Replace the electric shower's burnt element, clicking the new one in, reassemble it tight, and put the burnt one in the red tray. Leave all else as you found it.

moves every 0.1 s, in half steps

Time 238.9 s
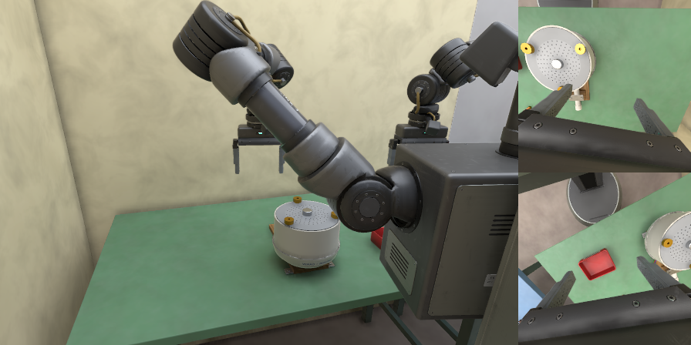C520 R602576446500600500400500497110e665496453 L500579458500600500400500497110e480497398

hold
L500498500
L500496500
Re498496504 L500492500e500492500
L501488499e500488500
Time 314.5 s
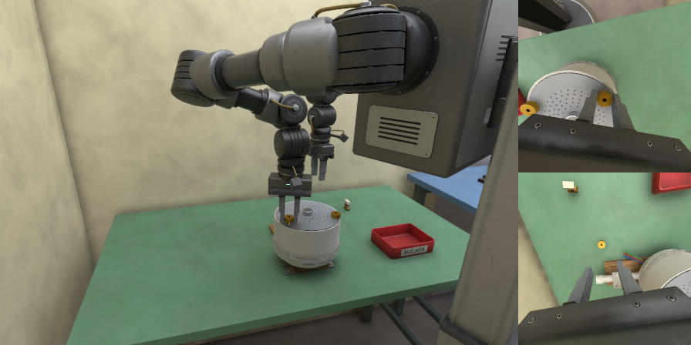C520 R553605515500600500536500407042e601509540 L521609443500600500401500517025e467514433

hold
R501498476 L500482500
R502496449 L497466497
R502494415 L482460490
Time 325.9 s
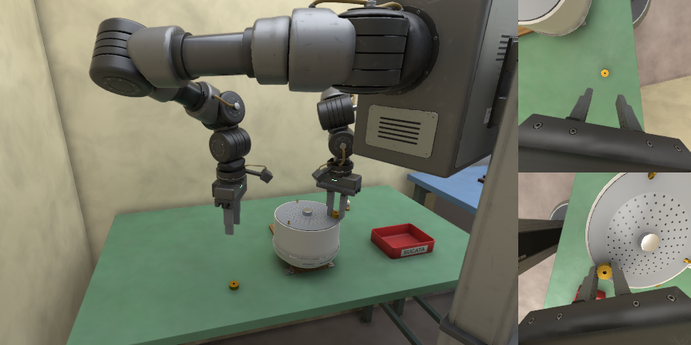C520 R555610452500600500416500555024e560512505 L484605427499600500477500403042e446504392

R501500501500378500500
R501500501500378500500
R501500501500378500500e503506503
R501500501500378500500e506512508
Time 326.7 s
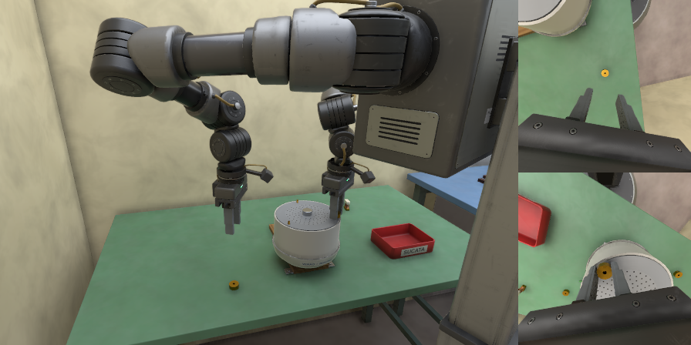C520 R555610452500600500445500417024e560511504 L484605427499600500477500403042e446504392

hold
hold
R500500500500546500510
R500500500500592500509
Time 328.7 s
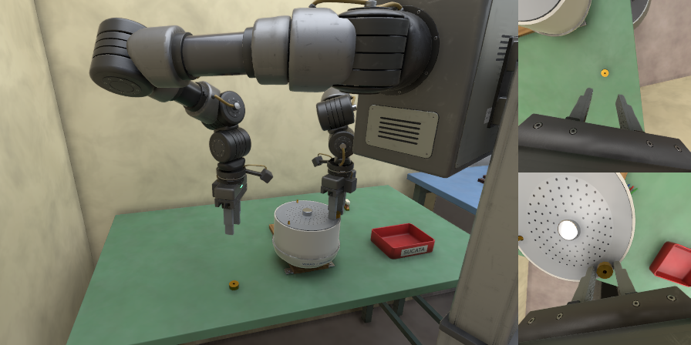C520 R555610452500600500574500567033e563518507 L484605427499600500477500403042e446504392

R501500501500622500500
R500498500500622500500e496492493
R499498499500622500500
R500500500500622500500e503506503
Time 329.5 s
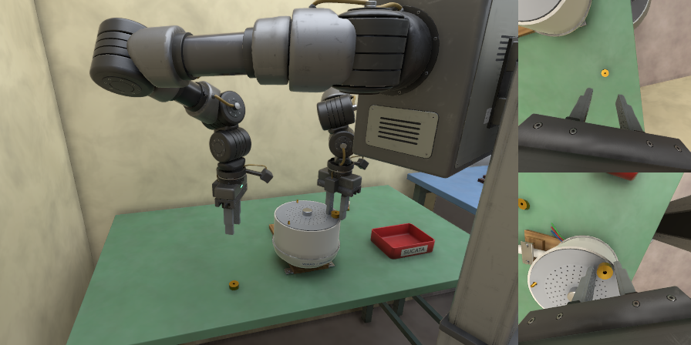C520 R555610452500600500560500420033e562516507 L484605427499600500477500403042e446504392

R500500500500530500500e500500500
R501500501500444500500
R501500501500390500500
R500500500500378500500
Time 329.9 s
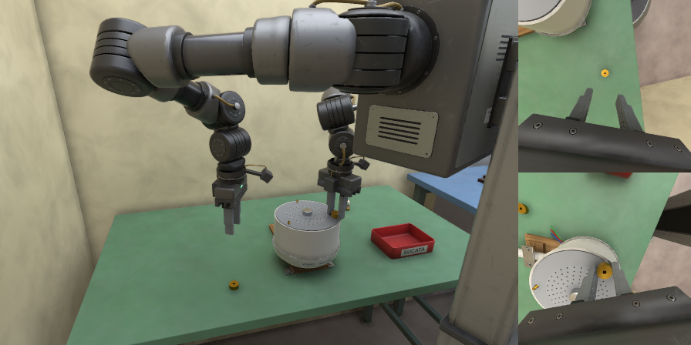C520 R555610452500600500572500430025e562516506 L484605427499600500477500403042e446504392

R500500500500378500500e493480496
R500500500500378500500
R500500500500378500500
R500500500500378500500
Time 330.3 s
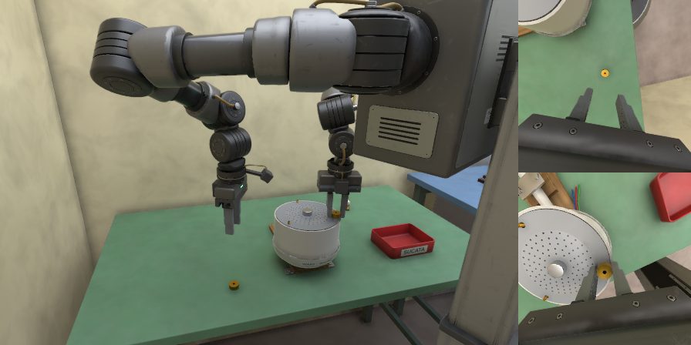C520 R555610452500600500600500506025e561512505 L484605427499600500477500403042e446504392

R500500500500378500500e500502497
R500500500500376500500
R500500500500378500500
R500500500500378500500
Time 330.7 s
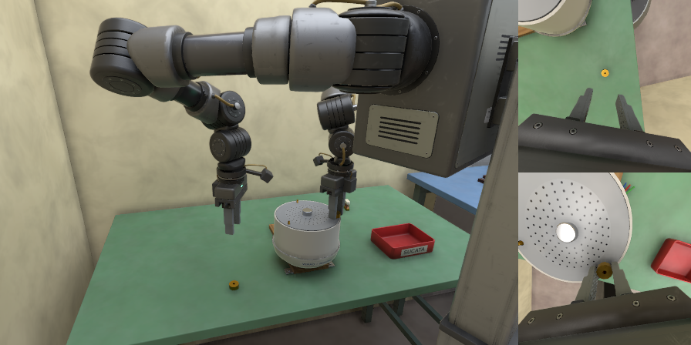C520 R555610452500600500562500578025e560512505 L484605427499600500477500403042e446504392

R500500500500378500500e501504501
R500500500500376500500e504514504
R500500500500376500500
R500500500500378500500
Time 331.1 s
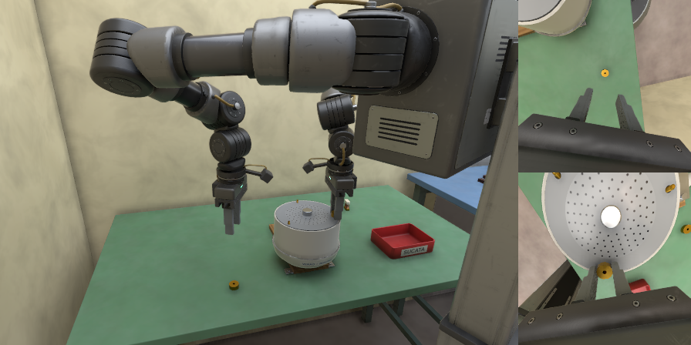C520 R555610452500600500484500599025e561512505 L484605427499600500477500403042e446504392

R500500500500378500500
R500500500500376500500e503506503
R500500500500376500500
R500500500500378500500
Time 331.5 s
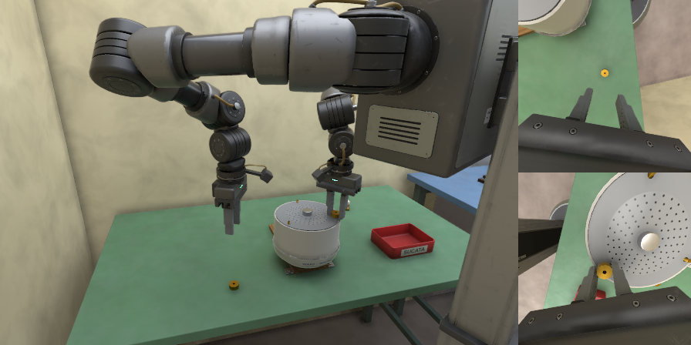C520 R555610452500600500416500555025e561512505 L484605427499600500477500403042e446504392

R500500500500378500500
R500500500500376500500e501504501
R500500500500378500500e506516506
R500500500500378500500
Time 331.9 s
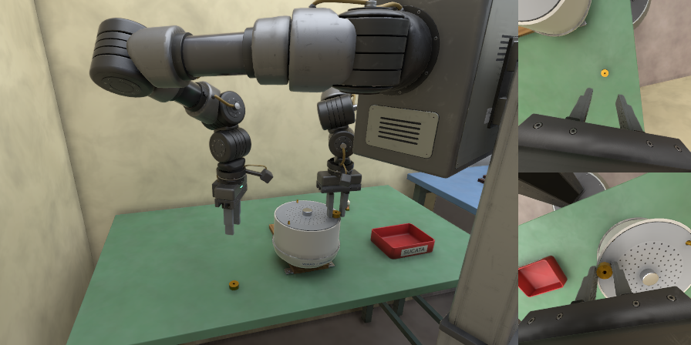C520 R555610452500600500403500475025e560512505 L484605427499600500477500403042e446504392

R500500500500378500500
R500500500500384500500
R500500500500422500500
hold
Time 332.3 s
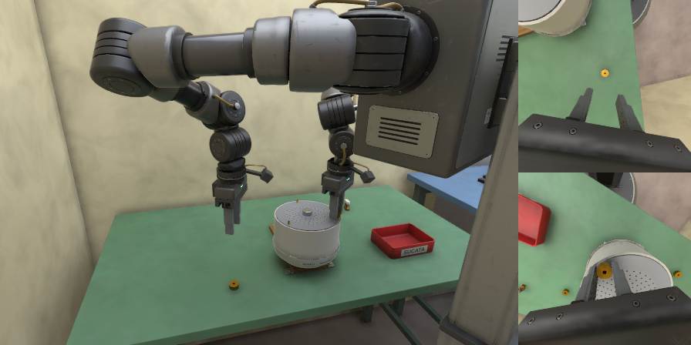C520 R555610452500600500445500416025e560510504 L484605427499600500477500403042e446504392

hold
hold
hold
R500500500500546500510
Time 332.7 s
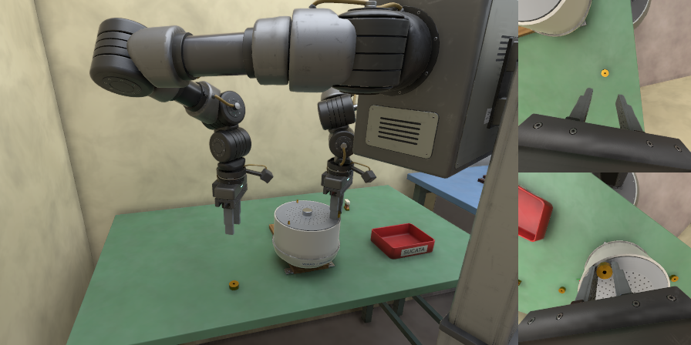C520 R555610452500600500446500416025e560510504 L484605427499600500477500403042e446504392

R500500500500592500507
R500500500500620500500
R501500499500622500500
R503500500500622500500
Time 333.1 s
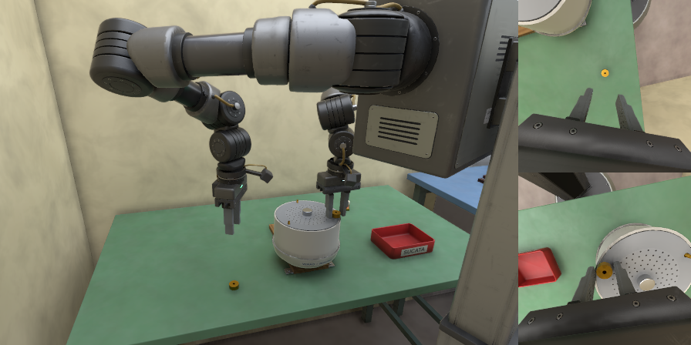C520 R555610452500600500402500479032e561513505 L484605427499600500477500403042e446504392

R501500499499622501500
R501500501500624500500
R500500500500624500500
R500500500500622500500e500500500
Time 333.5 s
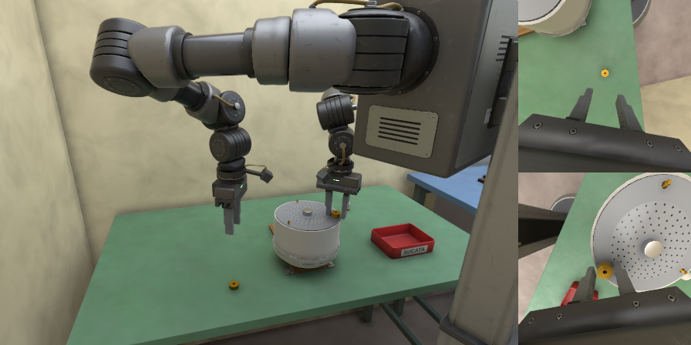C520 R555610452500600500419500559032e563517507 L484605427499600500477500403042e446504392

R500500500501622501500e491480494
R500498500500622500500
R500500500500622500500
R500500500500622500500
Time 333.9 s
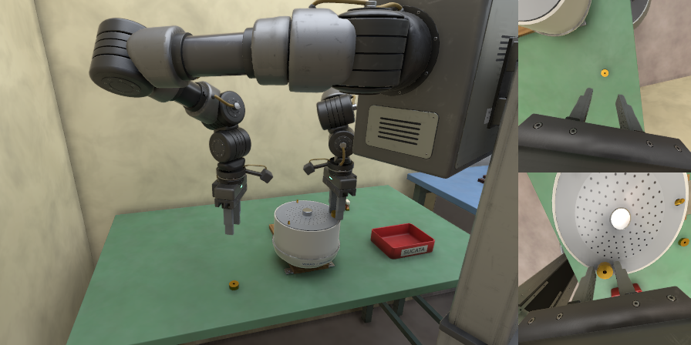C520 R555610452500600500489500599032e562516507 L484605427499600500477500403042e446504392

R500500500500622500500e497496497
R500500500500622500500e493484493
R500500500500622500500
R501500499500624500500
